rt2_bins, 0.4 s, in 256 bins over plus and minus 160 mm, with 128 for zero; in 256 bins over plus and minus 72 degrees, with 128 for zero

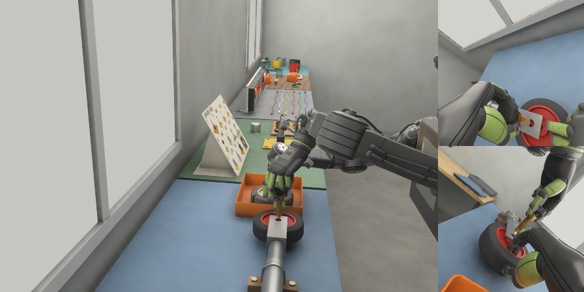R 472 -129 65, 1 46 -89, -1 89 46, 25, tips 15 34 124, 23 74 125, 6 74 125, -10 43 56, -22 42 51. L 471 -38 163, 0 0 -100, -71 -70 0, 19, tips 15 -28 124, 24 -62 125, 6 -62 125, -10 -43 56, -22 -42 51. Base. Camera 451 1068 652, 17 -94 -30, -98 -18 1

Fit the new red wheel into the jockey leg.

0 128 139 128 128 128 128 227 128 128 128 128 128 128 128 128 128 128 128 128 128 128 128 128 126 126 128 128 128 243 128 128 128 128 128 128 128 128 128 128 128 128 128 128 128 128 128 128
